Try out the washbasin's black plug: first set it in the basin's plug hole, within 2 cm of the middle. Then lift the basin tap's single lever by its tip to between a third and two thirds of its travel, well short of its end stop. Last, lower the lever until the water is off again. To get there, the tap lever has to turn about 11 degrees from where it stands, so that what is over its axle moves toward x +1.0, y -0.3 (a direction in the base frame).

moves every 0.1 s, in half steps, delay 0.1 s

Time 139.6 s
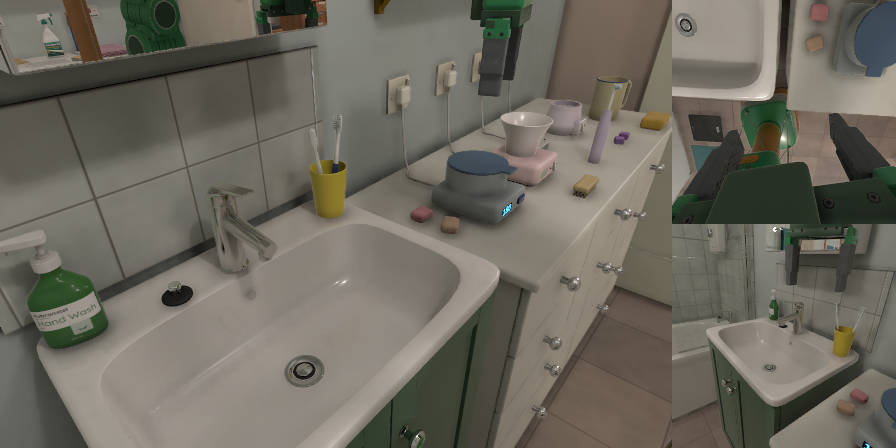C531 R561538406500600499549500587094e598442357

hold
R491502496
R479508487501500503496
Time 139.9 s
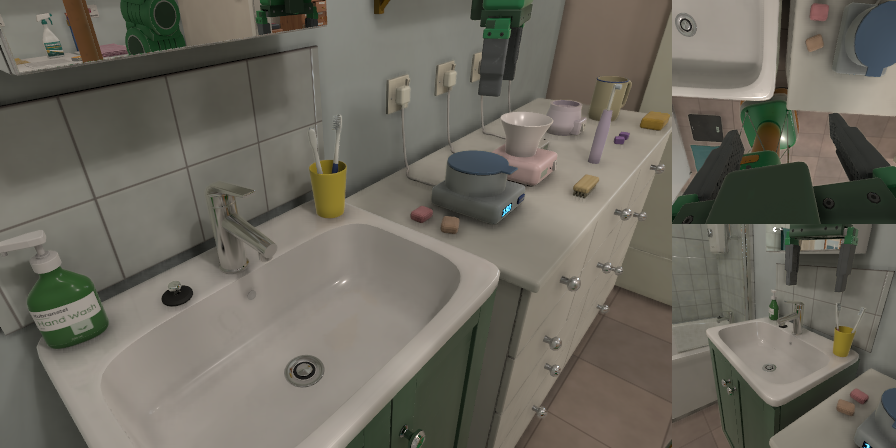C531 R561538406500600499549500587094e598442357

R462516476502500505500
R444522464503500508496
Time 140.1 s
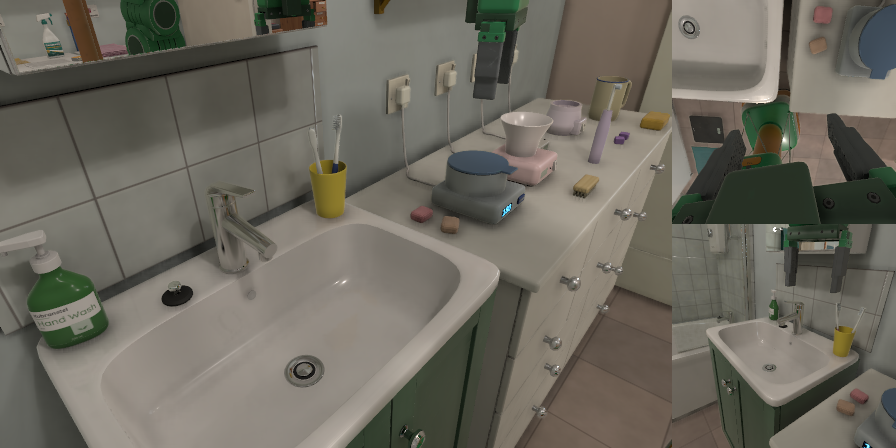C531 R558539404499600500549501587090e597442356

R428526455505500509500
R417530450506500511497
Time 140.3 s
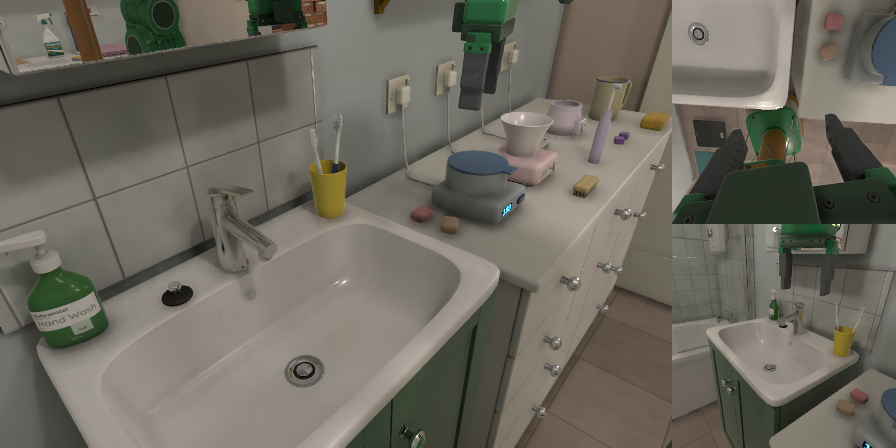C531 R552542400497600501549501587086e594443354

R414534447505500513500
R414534447505502513496
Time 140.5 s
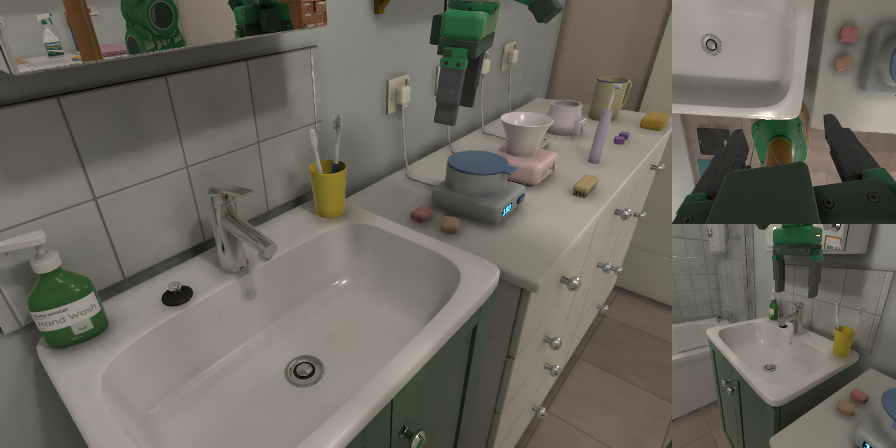C531 R542546395493600504549500587083e589444350

R413534449505502513500
R410534450507500514496
